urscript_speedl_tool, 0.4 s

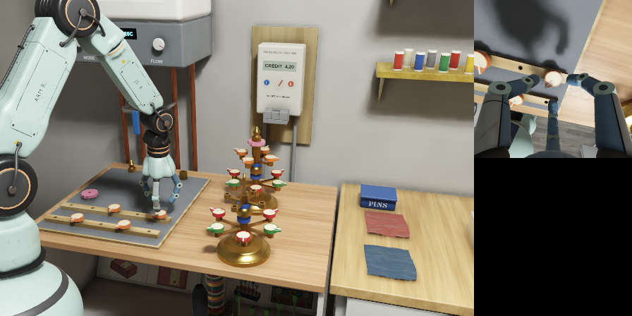R -220 601 1149, -4 100 4, 86 6 -51, 50, tips 0 -33 147, 29 17 147, -28 16 146. Base. Camera 676, 0 38 93, 100 0 0

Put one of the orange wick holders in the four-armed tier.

speedl(in_tool([0.001, -0.001, 0.020, -0.01, 0.00, 0.00]), a=5)
rq_move(164)
set_thumb([0.000, 0.000, 0.000])
set_index([0.000, 0.000, 0.000])
set_middle([0.000, 0.000, 0.000])
set_base([0.000, 0.000, 0.000])
